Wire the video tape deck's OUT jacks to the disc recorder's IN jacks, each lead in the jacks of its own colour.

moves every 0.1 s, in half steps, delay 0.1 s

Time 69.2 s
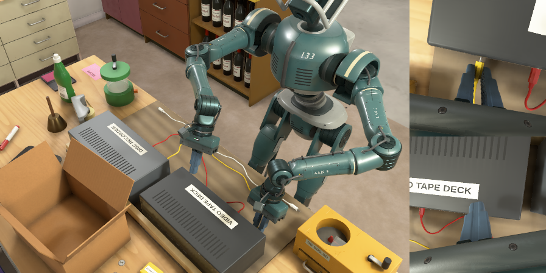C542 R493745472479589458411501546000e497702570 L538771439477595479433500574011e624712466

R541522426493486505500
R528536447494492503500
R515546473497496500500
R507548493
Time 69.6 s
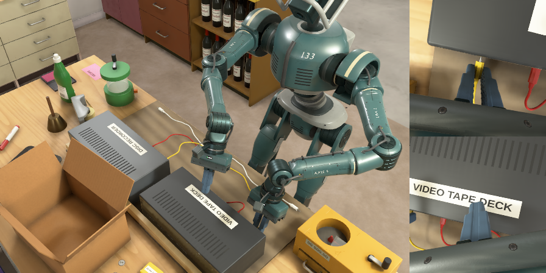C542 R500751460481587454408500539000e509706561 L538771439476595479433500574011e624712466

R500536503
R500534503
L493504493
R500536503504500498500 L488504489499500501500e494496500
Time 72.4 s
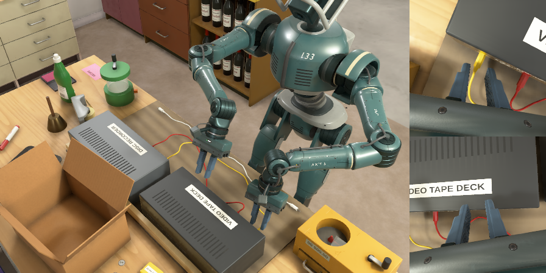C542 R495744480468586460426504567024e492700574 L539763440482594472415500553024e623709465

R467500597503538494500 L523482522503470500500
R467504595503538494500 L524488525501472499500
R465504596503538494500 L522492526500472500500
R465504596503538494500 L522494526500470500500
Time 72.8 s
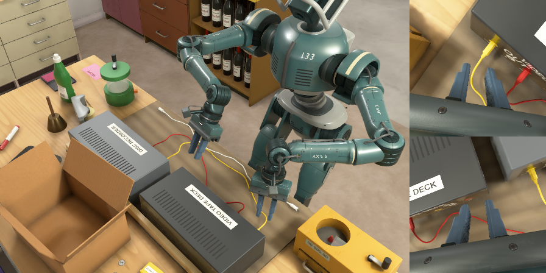C542 R488744501462588471449506586024e483699587 L544760446489595470406499533024e625708465

R467506597503538494500e467506562 L525496526501470499500e507488498
R467506597503538494500e470510562 L527496527501470499500e506490497
R467508597503538494500 L527498527501470499500
R465510596503538494500 L524500527500472500500
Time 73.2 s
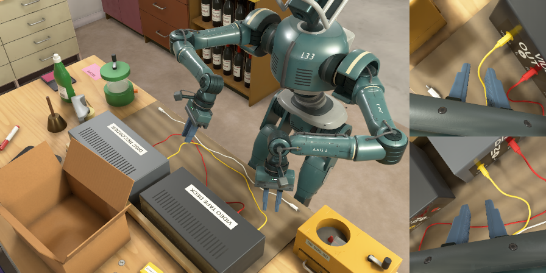C542 R481745522459589483475507597024e476701601 L549759452496595469401499510024e627706465

R465510596503540494500 L524502527500472500500
R467510595501538496500 L524500527503470500500
R467512595501538496500 L527502527503470500500
R467514595501538493500 L527502527501470499500
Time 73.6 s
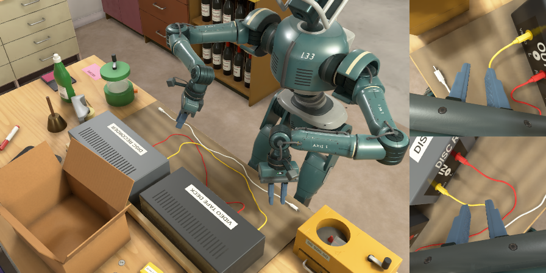C542 R473748543459591496505507600024e472702617 L555759458503595469401499488024e628707465

R468516593501538493500 L524502527501472499500
R468520593503536494500 L524504527500472500500
R467522592501536496500 L525506526500470500500
R467526592501538496500 L524508527501470499500
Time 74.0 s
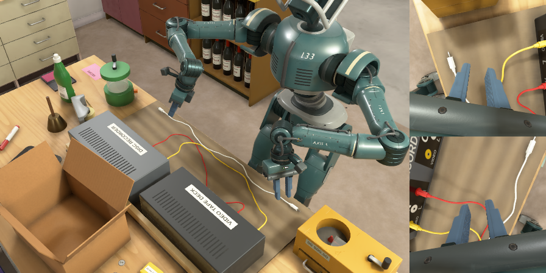C542 R465752566464593508536506593024e472705633 L561760465511595471407499463024e629708465

R468528590503538494500 L522510526501472499500
R471530585503536494500 L521512525501472499500e500500500
R473528579503536494500 L521510522501470501500
R478524567501538496500 L516508518501470501500
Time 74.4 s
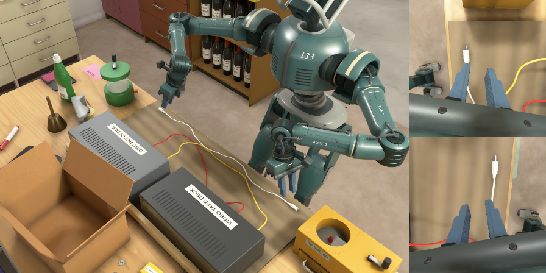C542 R459759584473594519561502579024e474707648 L565762470517595475418500443024e629708465

R483520550501536496500 L513508515501472499500
R487514534501528496500 L507506510501480499500
R491508522501518499500 L506504505500486500500
R496502510500508500500
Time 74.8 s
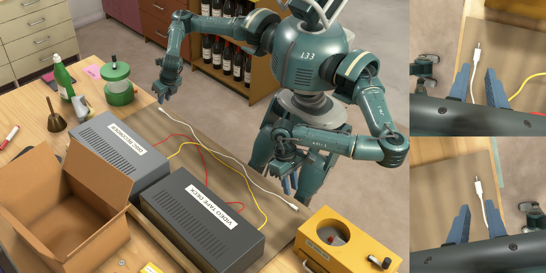C542 R456761591479595524575500566024e476708653 L567763472520595478426500432024e629710465

L501502501500498500500
hold
hold
R499514501 L501510496
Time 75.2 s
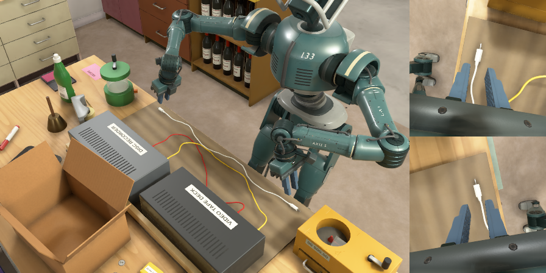C542 R456761591479595523575501566024e476708653 L567763472520595478426500432024e629710465

R496528507501498499500 L504524493
R492540512 L505540491
R489546512500498500500 L507548490501498501500
R489548512 L510546490
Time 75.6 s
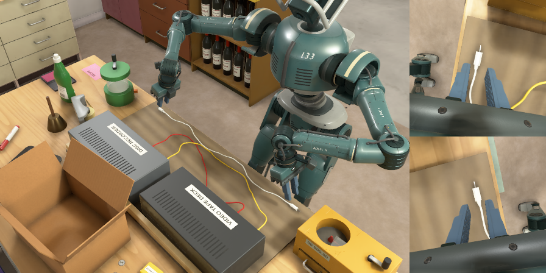C542 R455771593479595524574499567024e477710654 L569772470520596479427500432024e630713466

R490542510500498500500 L508540491
R493534510 L507534493
R496526507 L505526494
R496518504 L504518496
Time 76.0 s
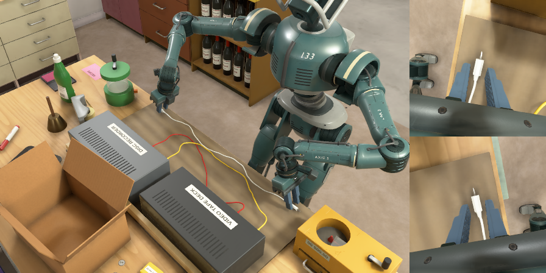C542 R453777595479595524574499568024e477712655 L570778468520596479427500432024e632716466

R497512503 L503512497
R499506501
hold
R499506501501500501476 L500506500500500500476
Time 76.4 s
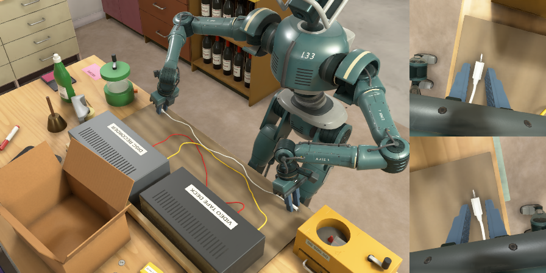C542 R453778595479595523574500568024e477713655 L570779468520596479427500432024e632716466

hold
hold
R500506500
hold
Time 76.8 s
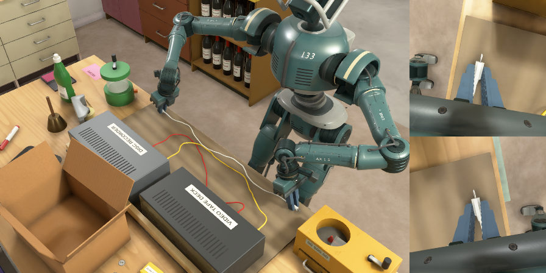C542 R453778595478595524574500568011e477713655 L571779468520596479427500432011e632716466

hold
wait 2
R501494499501490499500 L497498497500510500500
R503478494501480499500 L496488499500520500500e501486499
R505456488500472500500e502480510 L497470503500528500500
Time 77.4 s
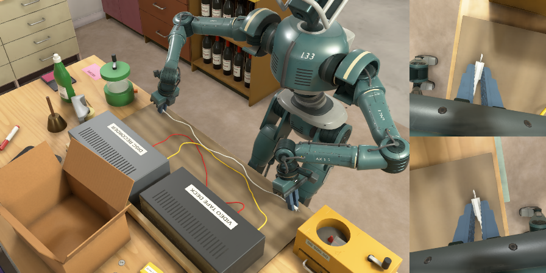C542 R453776595477595522568499573011e477712656 L570779468519596477422500437011e633715466

R508442480500466500500 L495456506500534500500
R511446459499464499500 L489452500500538500500
R512460437499462499500 L481454496500538500500
R511472426500462500500 L471460490500538500500
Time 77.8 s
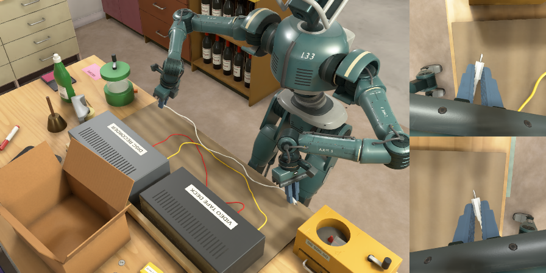C542 R455765586472595515546500589011e476709653 L568768468511596473408500461011e634711466

R511480423500464500500 L461470483500538500500
R511488420500464500500 L455480478500538500500
R511492420500462500500 L454486476500538500500
R513494419500462500500 L452490475499538501500
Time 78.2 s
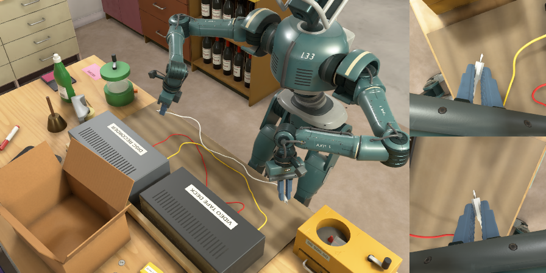C542 R458762567469595506515499599011e473708640 L557763463503596471400501493011e630709465

R513496422500464500500 L452496475499536501500
R513500422500462500500 L452500475500538500500e479494499
R514504420499462499500 L452506475500538500500e482494499
R514510420497462500500e499498448 L454516479499538501500
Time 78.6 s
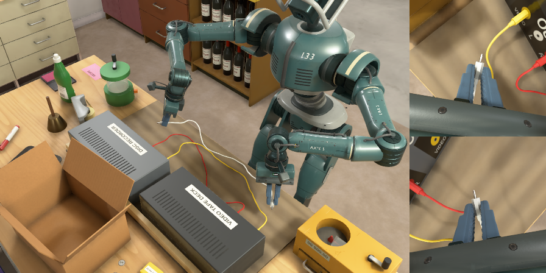C542 R461762551469595498490499599011e472709628 L548764458495596471402500518011e625708465

R514514423499464501500 L458522480499538501500
R513520427500464500500 L461526480501538501500
R512528434500462500500 L464526480501538501500
R501524443500462500500 L467518480500538500500
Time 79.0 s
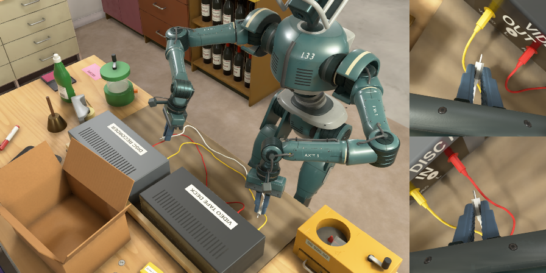C542 R464767534471595488459499591011e472710616 L538769453486596475413500549011e621710466

R493518452499462499500 L471510481499538501500
R484512464499462499500 L478506482499538501500
R482508475500464500500 L483504487500536500500
R485506484499474501500 L487502491500528500500
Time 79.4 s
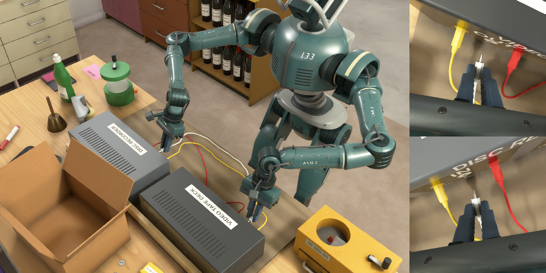C542 R461769527475595481438500578011e473712613 L534771450480596479427500569011e620711466

R490504490499482501500 L493502493500518500500
hold
R499498499 L500500500500502500500
hold
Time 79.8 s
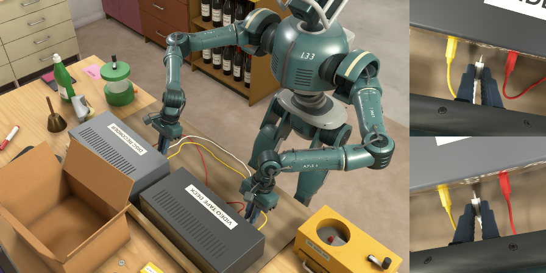C542 R459770526476595478432500573011e473712613 L533771449478596481433500575011e619711466

hold
R499500499 L497500497
R494498497 L494500495
R491498495 L493500493
R493498493 L493500493499500501500
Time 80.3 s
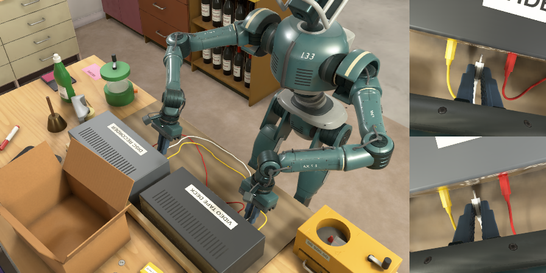C542 R458769525476595478432500573011e473712612 L532771448478596481433500575011e618712466

R493500493 L491500492
R493500493 L493500493
R494502495497500500500 L491500495
R494502495 L494500495499500501500
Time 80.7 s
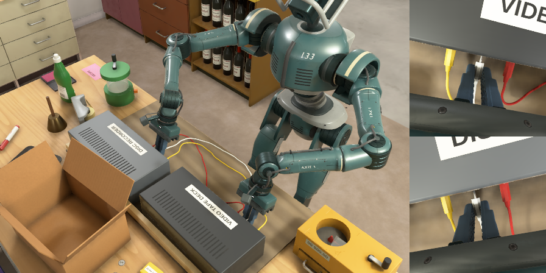C542 R457769524476595478432500573011e473712611 L531771447478596481433500575011e617712466

L494500495
R494502495 L493500493
hold
hold
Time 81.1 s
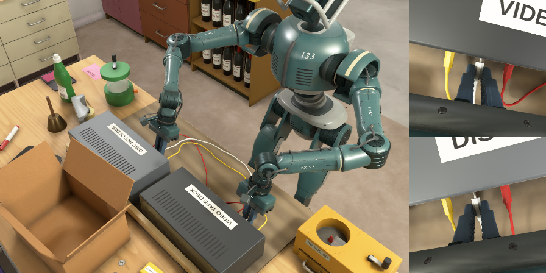C542 R457769523476594477432501573011e474712610 L530771447478596480434500575011e616712466

R491502492499502501500 L496500496
R488504489497502503500 L497500497
R487504488
R485504486497500503500
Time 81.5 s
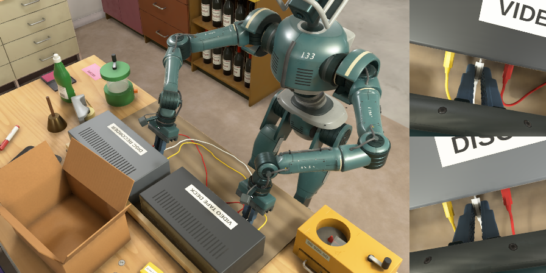C542 R456769523476594477433500574011e474712610 L530771447478595480434500575011e617712466

R484506485 L496502496500500500500
R481506485496498504500
R480506484
R485506486497500503500
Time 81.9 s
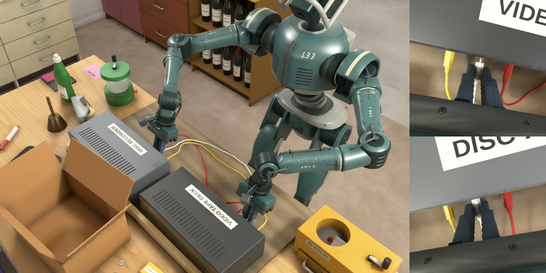C542 R455769522475594477432500573011e474712609 L530771447478595480434500575011e616712466

hold
hold
hold
R493504493499500501500
R499500499501500499500
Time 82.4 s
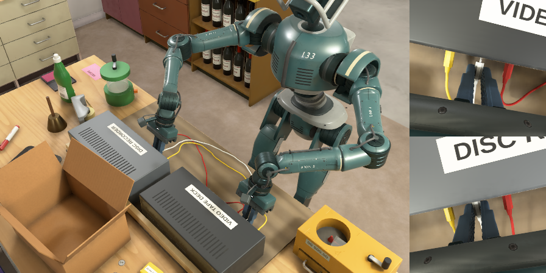C542 R455769522475594477432500574011e474712609 L530771447478595480434500575011e616712466

R500500500
R501500501500500497513
R503500500500500500500
R499502499499500501500
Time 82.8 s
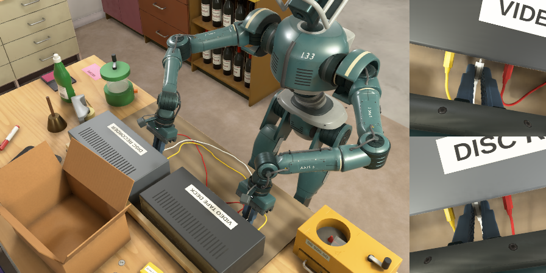C542 R455769522476595478432500574024e474712609 L530771447478596481434500575011e617712466

hold
R499498501
R503482503
R506460503
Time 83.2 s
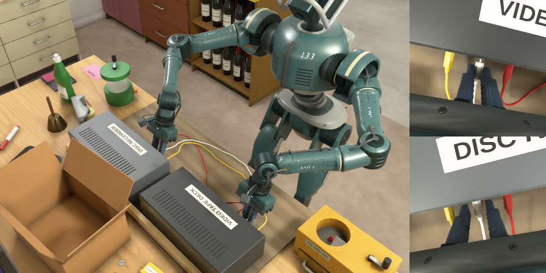C542 R456767522476594477432500573024e474711610 L530771447478596480434500575011e617712466

R513432501500496500500
R521412495500490500500
R534418469499488501500
R547442440499486501476
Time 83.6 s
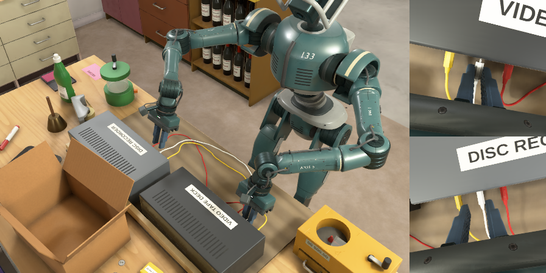C542 R461751520476594475428500569024e474704609 L530771447478596480433500575011e616712466

R552464420500484500500
R555478412500484500500
R555490409499484501500
R553496407497484500500
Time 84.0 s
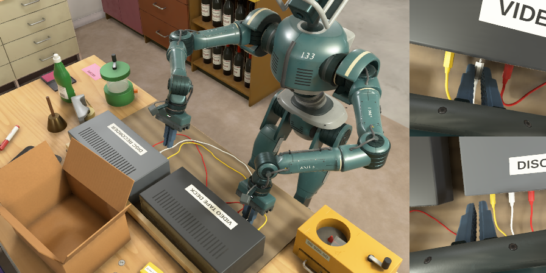C542 R471745504479594473421500561000e480701592 L530771447478596480434500575011e617712466

R552500406497484500500
R552502409499484501500
R553504407499484501500
R549510412497484500500
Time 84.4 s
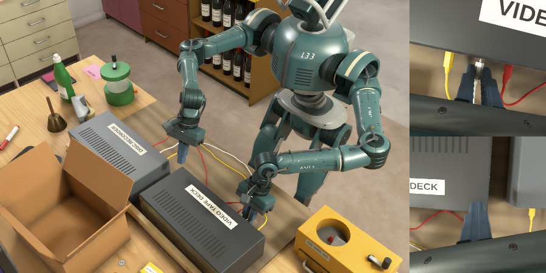C542 R483745484482593469414500551000e493701573 L530771447478596480434500575011e617712466

R540524431497488500500
R528538452499492501500
R515546475
R505546491
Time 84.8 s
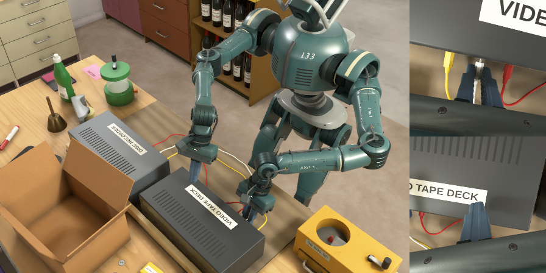C542 R491752470484593467410500544000e505704563 L530771447478596481434500575011e617712466

R500538500 L497500497
R500534503
L493502493499500501500
L488504489497500503500
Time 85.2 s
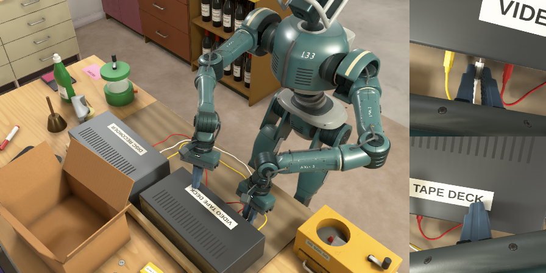C542 R491753470483592465410500544000e503705564 L530771447478595480433500575011e616712466

L484504485
L482504484499500504500
L482504484
R501536501 L481504482496500504500
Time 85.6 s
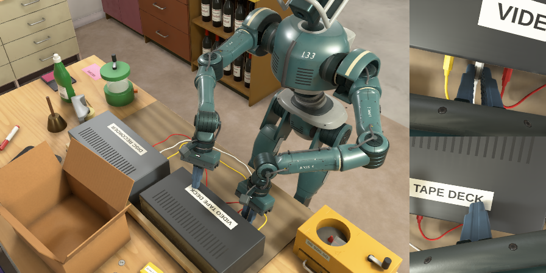C542 R491753470483592464410500544000e503706564 L529771446477595480433500575011e615712467

L482504484
L485504486
hold
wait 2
L488504489500504503500
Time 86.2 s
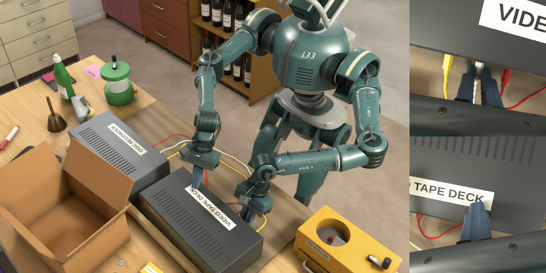C542 R491753470482592464410500544000e503706564 L529771445477595479433500575011e615712467

L490502490501506501500
L488502489499504501500
L485504486
L482504484
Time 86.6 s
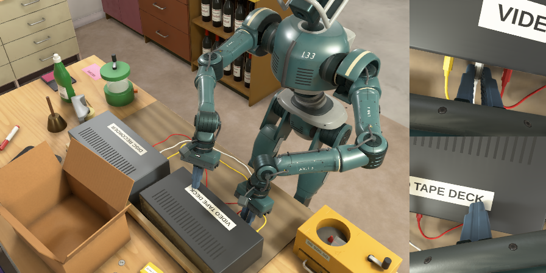C542 R491753470482592464410500544000e503706564 L529771445477595481435500576011e614712467

L481504482
L479506481
L479506481
L484506485496500504500
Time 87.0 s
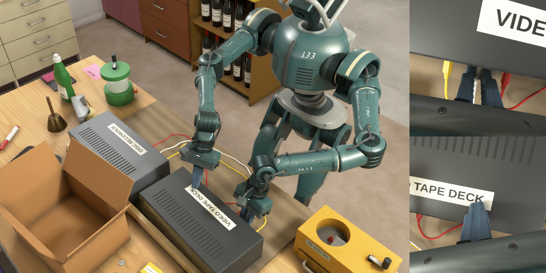C542 R491753470482592464410500544000e503706564 L528771444478596481435500576011e613713467

hold
hold
R501518501503500497500 L491502492499500504500
R500504500501500499500 L497500497500502503500
R500500500500500500500 L500500500500502500500
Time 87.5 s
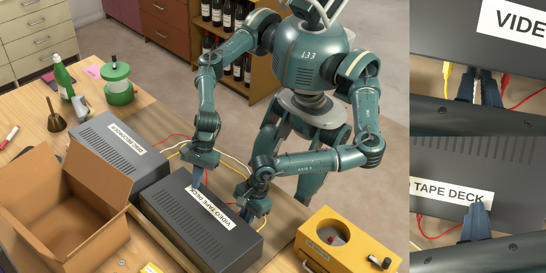C542 R491753470483592464410500544000e503705565 L528771444477596481435500576011e614712467

R500500500500500500524 L501500501500500500513
L500500500
hold
L500502500
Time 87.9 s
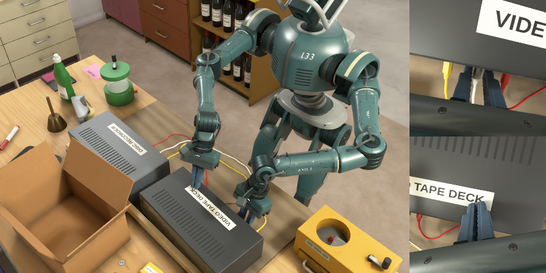C542 R491753470483592464410500544012e502705565 L528771444477596481436500576024e614712467

R500498503
R502484504500504500500 L503494503e501490499
R503466511501506499500 L506484505
R497460541501508499500 L510470507499500501500
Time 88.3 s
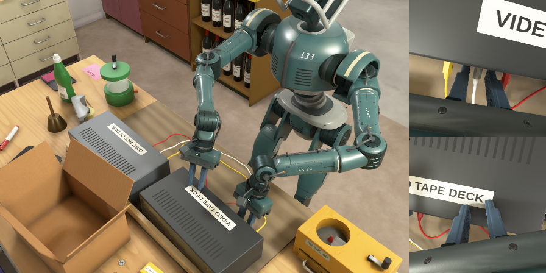C542 R492750471482592465411500546024e501703566 L528770444477596481436500577024e615711466

R487462570501512499540 L512462511499500501540
R476476587501512499540 L515460514497500500540
R472488592501512499540 L519462515497500500540
R471496593501512499533 L525466517499500501540
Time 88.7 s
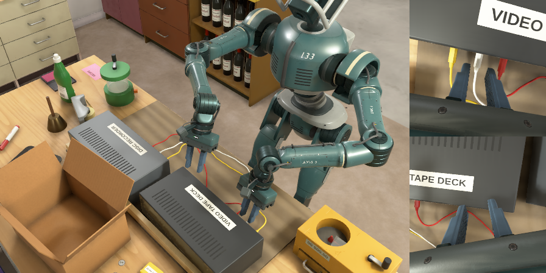C542 R489744486480592467415501553041e487700581 L531762447477595480436500577024e619708466

R471498593504512498500 L525468520499500501540
R472500594504512498500 L526470522500500500540
R471502596501512499500 L528472523
R470502595501512499500 L531472523500500500500
